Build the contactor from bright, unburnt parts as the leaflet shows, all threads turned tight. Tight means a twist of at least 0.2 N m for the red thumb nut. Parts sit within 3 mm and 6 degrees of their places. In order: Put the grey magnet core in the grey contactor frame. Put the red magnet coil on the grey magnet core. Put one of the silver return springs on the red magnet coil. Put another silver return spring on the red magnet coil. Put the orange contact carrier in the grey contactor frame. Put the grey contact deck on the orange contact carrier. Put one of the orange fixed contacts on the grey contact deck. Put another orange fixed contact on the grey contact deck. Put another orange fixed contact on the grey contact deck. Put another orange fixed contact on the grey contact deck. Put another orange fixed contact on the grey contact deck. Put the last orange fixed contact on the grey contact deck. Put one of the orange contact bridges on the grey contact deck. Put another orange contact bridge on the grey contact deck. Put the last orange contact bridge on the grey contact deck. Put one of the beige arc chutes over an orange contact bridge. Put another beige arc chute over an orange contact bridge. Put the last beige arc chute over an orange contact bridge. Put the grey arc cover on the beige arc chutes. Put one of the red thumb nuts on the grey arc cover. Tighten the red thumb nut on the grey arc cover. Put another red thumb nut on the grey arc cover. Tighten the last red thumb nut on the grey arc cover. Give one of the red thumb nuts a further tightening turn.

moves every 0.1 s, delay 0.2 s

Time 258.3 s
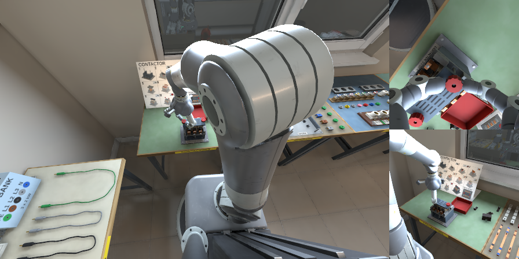C556 R486643359499600500417499556026t500474657i530625657m500523660r470623658e517524278 E497556

R500500499500451500500
R499500500500451500500
R501500501500451500500
R501500500500451500500
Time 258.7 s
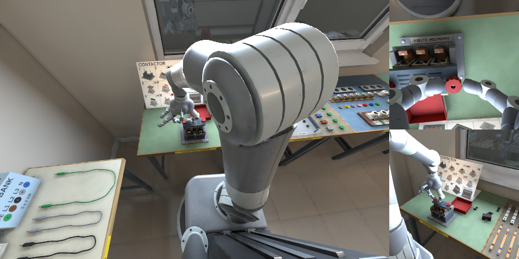C556 R486643358500600500402500483026t500474657i530624657m500523660r470624657e518524279 E497556

R500500499500450500500
R500500499500450500500t500505500m500495500
R500500500500451500500
R500500500500464500500
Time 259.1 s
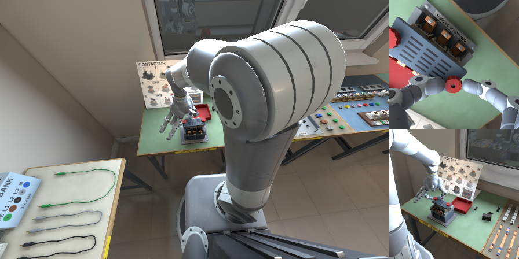C556 R486643358500600500442500419024t500475657i530624657m500522660r470624657e520524280 E497556

R500500500500501500500t500503498i500499501m500495497r500499501
R499500500500534500500t500508495i500496504m500487492r500494505e495501498
R499500500500547500500t500512493i500492507m500481488r500493506
R500499500500549500500t500510494i500491507m500483490r500492506
